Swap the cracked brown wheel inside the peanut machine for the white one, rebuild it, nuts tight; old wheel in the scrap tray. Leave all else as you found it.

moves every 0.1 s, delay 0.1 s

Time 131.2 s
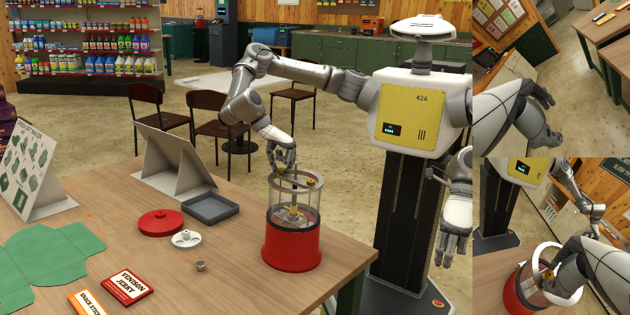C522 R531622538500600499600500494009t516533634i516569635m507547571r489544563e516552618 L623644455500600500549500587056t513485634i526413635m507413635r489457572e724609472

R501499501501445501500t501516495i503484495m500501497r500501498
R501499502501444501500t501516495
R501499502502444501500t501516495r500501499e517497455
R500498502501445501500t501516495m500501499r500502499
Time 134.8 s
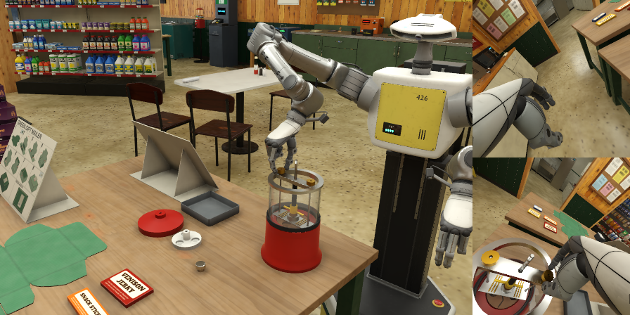C522 R531621538502600499404501471017t515528634i517573635m507549567r489547560e523533618 L624644455500600500549500587056t513485634i526413635m507413635r489457572e724609472

R501500501501556501500t500499500i500501500m500499506r500498505
R501500502501556501500m500498508r500497507
R501500502502555500500t500499500i500501500m500498508r500497507e511511458
R500500502502555500500t500499500m500500506r500499506
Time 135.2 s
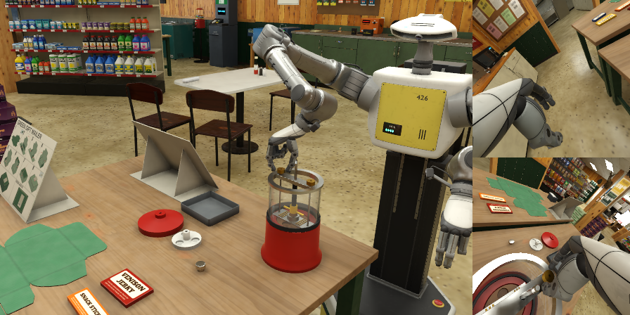C522 R531621538500600499407501538017t515527634i517574635m507547574r489544566e526534603 L624644455500600500549500587056t513485634i526413635m507413635r489457572e724609472

R500500502501556500500m500500505e507515470
R500500502501555500500i499500500m500500502e507511476
R501499502500555500500m500500502r500500501
R501499501500555500500e498517490
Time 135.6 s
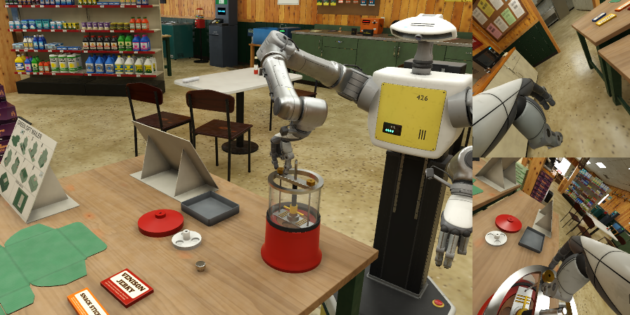C522 R531621538499600499470500595018t515527634i516575635m507547579r489544571e529539591 L624644455500600500549500587056t513485634i526413635m507413635r489457572e725609472

R500500502500555499500
R499500502500555499500
R499500502500555499500e488517511
R500500502499555499500
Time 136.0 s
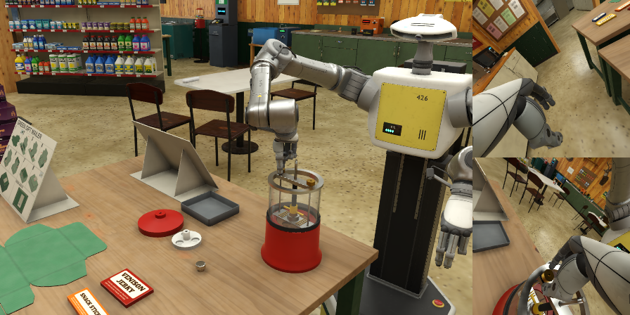C522 R531621538499600500546500589018t515527634i516575635m507547580r489543571e526546593 L624644455500600500549500587056t513485634i526413635m507413635r489457572e725609472

R501500502499555499500
R500499502499555499500
R500499502499556499500
R500499502499556499500
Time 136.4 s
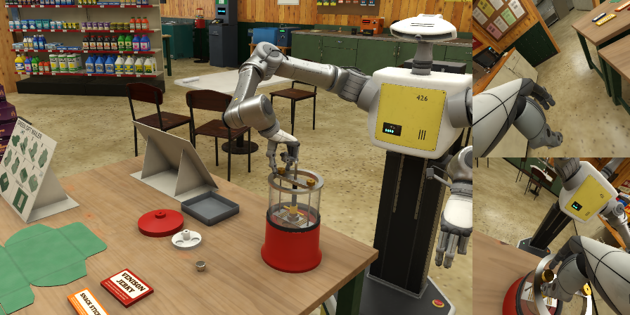C522 R531621538499600501595501531018t515527634i516575635m507547580r489543571e519548606 L624644455500600500549500587056t513485634i526413635m507413635r489457572e725609472

R500499502499555499500
R500499501498555499500
R501499501498556500500
R501499502498556500500
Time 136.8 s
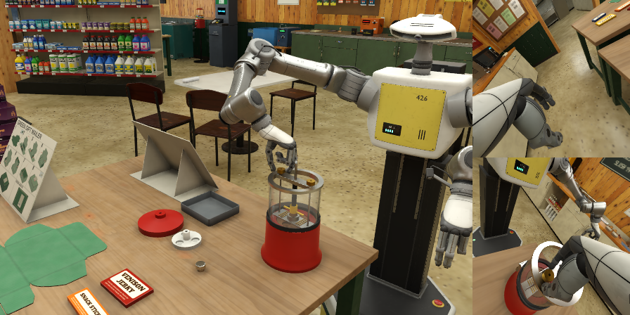C522 R531622538499600501589502455018t515527634i516575635m507547580r489543571e516546626 L624644455500600500549500587056t513485634i526413635m507413635r489457572e725609472

R501498502498555499500e506481538
R501498501498542499500
R501498500498521499500
hold
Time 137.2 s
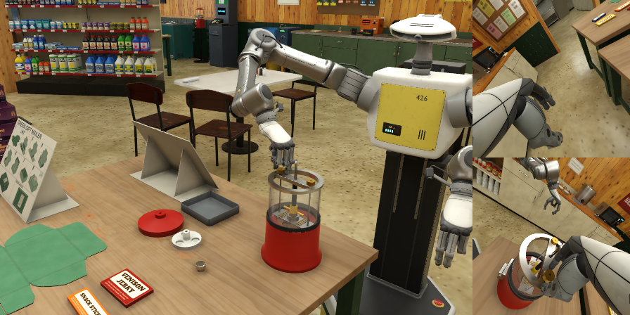C522 R531621538500600501551500414018t515527634i516575635m507547580r489543571e519539637 L624644455500600500549500587056t513485634i526413635m507413635r489457572e724609472

hold
hold
hold
hold
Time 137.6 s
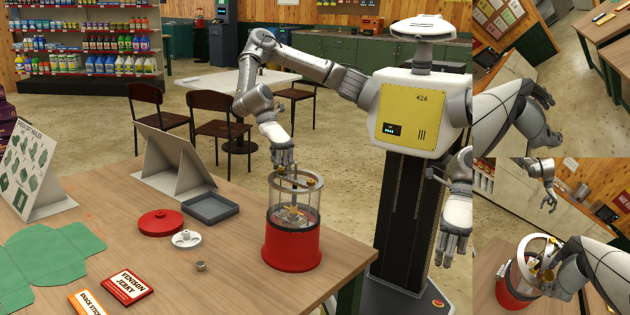C522 R531622538501600500551500414018t515527634i516575635m507547580r489543571e519540638 L623644455500600500549500587056t513485634i526413635m507413635r489457572e724609472

R501499502500500501500
hold
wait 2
Rt500503500i500496500
Rt501504500i500495500
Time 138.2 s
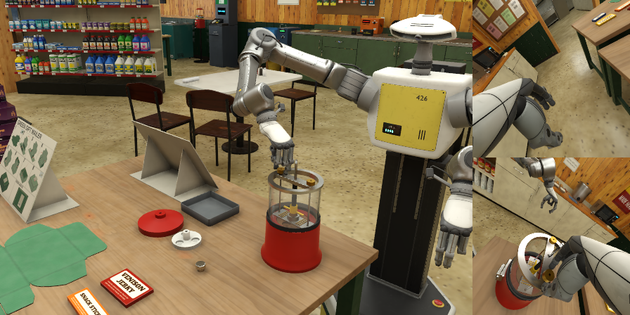C522 R531622538500600500551500414018t515527634i516575635m507547580r489543571e519539638 L624644455500600500549500587056t513485634i526413635m507413635r489457572e724609472

Ri500495500
Rt500503500i500495500
Rt500503501i500499500
hold
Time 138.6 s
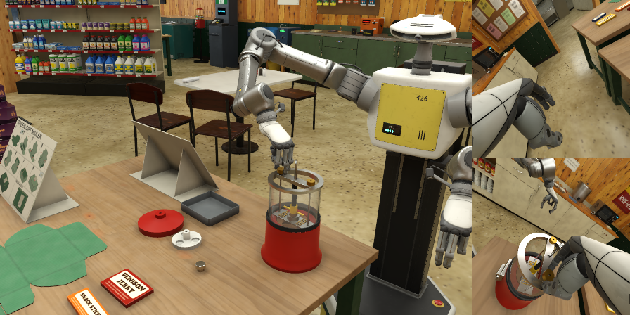C522 R531621538500600500551500414012t515531634i516571636m507547580r489543571e519539638 L624644455500600500549500587056t513485634i526413635m507413635r489457572e724609472

Rt500502500i501495499
Rt501508497i502488497m500500498r500500498
Rt501514495i503482495m500500496r500500497
R501499501t501515495i502481494r500500497
R501499501500486500500t501516495i502481494m500500497r500500497
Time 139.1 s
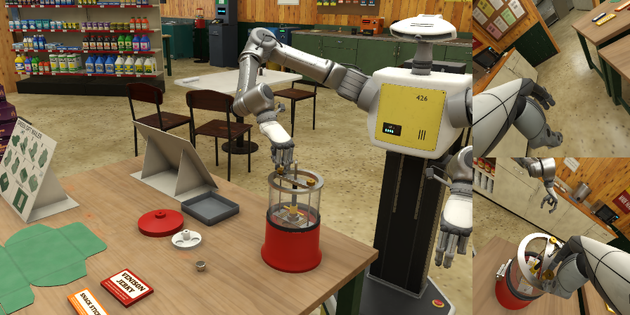C522 R531622538500600500551500414009t516532634i517569636m507547578r489544569e519539638 L624644455500600500549500587056t513485634i526413635m507413635r489457572e724609472

R501499501501465500500t501516495m500500497r500500497
R500499501501450500500t501516495i503482494m500500497r500500497
R501499501500446500500t501516495m500500497r500500497
R501499501500445500500t501516495m500500497r500501497
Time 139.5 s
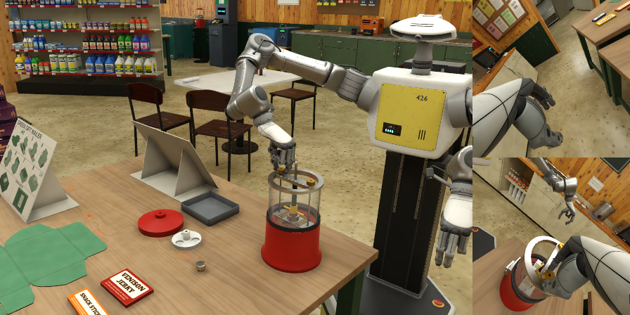C522 R531621538500600500586500449009t516533634i516568636m507547574r489544565e516547627 L624644455500600500549500587056t513485634i526413635m507413635r489457572e724609472

R501499501501445500500t501516495m500500497r500501497e505510444
R501499501502445500500t501516495m500500497
R501498501501444501500t501516495m500500497r500501498
R501498501501444501500t501516495m500501498
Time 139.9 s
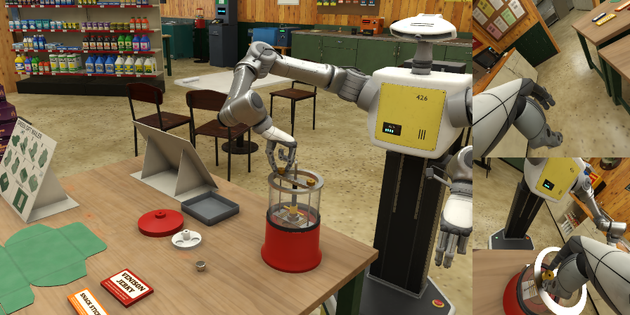C522 R531621538500600499599500515009t516532634i516568635m507547570r489545562e517549612 L624644455500600500549500587056t513485634i526413635m507413635r489457572e725609472

R501498502501445501500t501516495m500501498r499501499e518496455
R501499501501445502500t501517495m500501499r499501499
R500498501501445502500t502517495i503483495
R500498501501445502500t502517495
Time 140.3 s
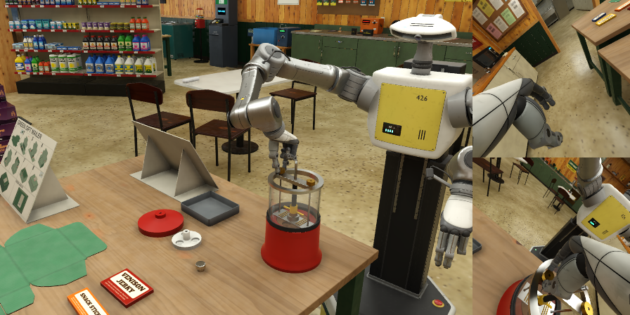C522 R531622538501600499551501586010t515532634i516567635m507548568r489546560e525547594 L624644455500600500549500587056t513485634i526413635m507413635r489457572e725609472

R500498501501445502500t502517495e515483484
R500498501500444502500t501517495e518472489
R500498501500444501500t501517495
R500498501500445501500t501517495
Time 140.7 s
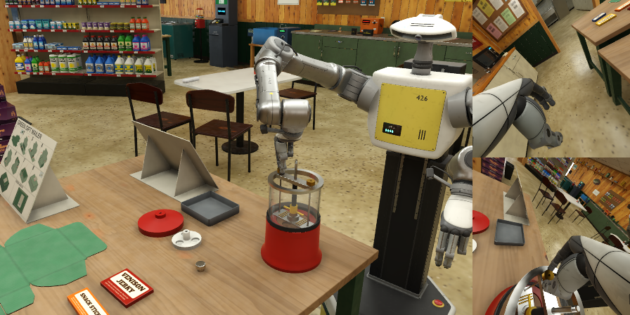C522 R531622538501600500475501597010t516532634i517568636m507548568r488546560e530538591 L624644455500600500549500587056t513485634i526413635m507413635r489457572e724609472

R500498501500445501500t501517495e504480512
R500498501499444501500t501517495
R501498501499444501500t501517495
R500498501499445501500t502517495
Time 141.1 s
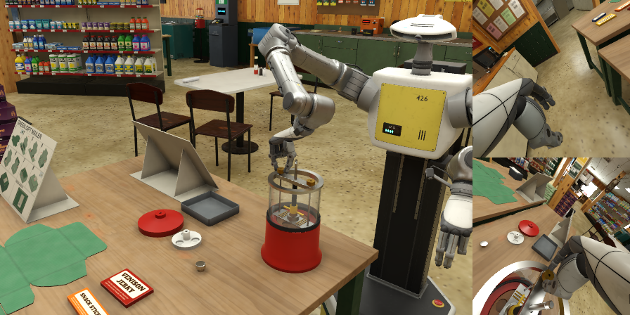C522 R531621538501600500414501551010t516532634i517568636m507548568r488546560e530531599 L624644455500600500549500587056t513485634i526413635m507413635r489457572e725609472

R500498501499445500500t502517495
R501499501499444500500t502517495
R501499501499444500500t502517495
R501498501499445500500t502517495
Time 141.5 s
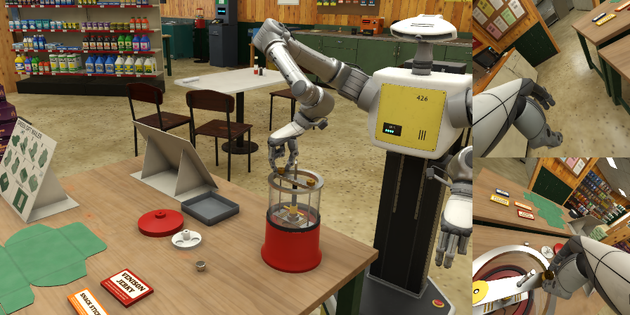C522 R531622538500600501403500475010t516532634i517568636m507548568r488546560e524530617 L624644455500600500549500587056t513485634i526413635m507413635r489457572e725609472

R501499502499445499500t502517495
R501499502499447499500e490514549
R501499502499452499500
R501499502498458499500
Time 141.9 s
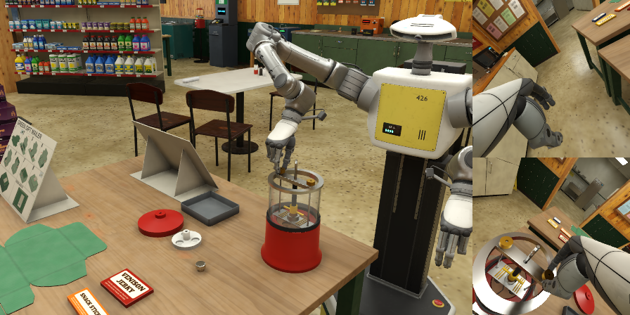C522 R531621538499600502446501416010t516532634i517568636m507548568r488546560e520535636 L624644455500600500549500587056t513485634i526413635m507413635r489457572e725609472

R501499501498474498500
R500499501498490498500
hold
R501499501
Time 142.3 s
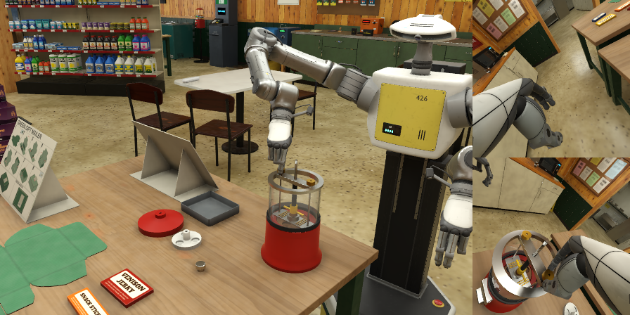C522 R531621538500600501475501403010t516532634i517568636m507548568r488546560e519539641 L624644455500600500549500587056t513485634i526413635m507413635r489457572e724609472

Rt501512497i501487496
R501499501500502500500t500504499i500496499
R501499501500506500500t500499500i500501500
R501499502500521500500
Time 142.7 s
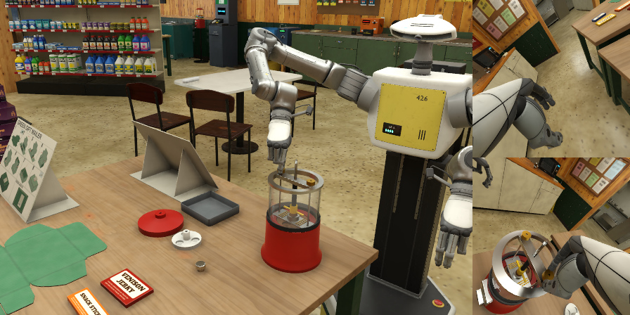C522 R531621538500600500473500404011t515532634i516569636m507548568r488546560e519538641 L624644455500600500549500587056t513485634i526413635m507413635r489457572e724609472

R501499502500536500500i500501500
R501498500500546501500t500499500
R501498499500552501500t499497500i500501500
R501498500500555501500t499494500i500506499m500499503r500499503
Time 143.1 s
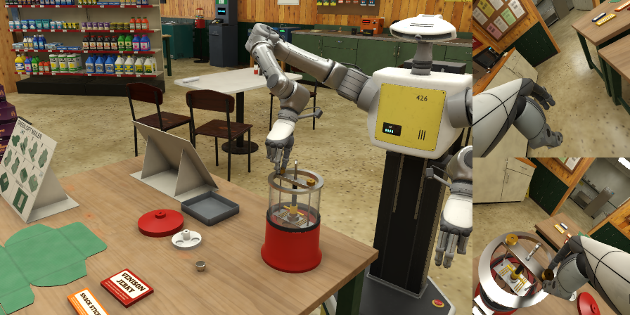C522 R531621538501600500436501423013t515531634i517571636m507548568r488546560e521534633 L624644455500600500549500587056t513485634i526413635m507413635r489457572e724609472

R500498500501555502500t499495500m500500505r500499506
R500499501501555501500t500498500i500503499m500500507r500499507e515496441
R501500501501556501500m500500507r501499506
R501499501501555501500m499500506r501499505
